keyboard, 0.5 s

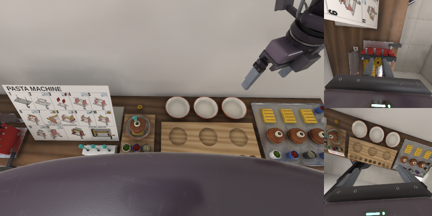R 278 334 259, 0 100 0, 94 0 34, 110. L -726 614 196, -1 100 0, -1 0 -100, 24. Base. Head 0 63. Camera 771, 0 89 45, 100 0 0

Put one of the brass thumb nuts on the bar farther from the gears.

L> a2 f1 s1 x24
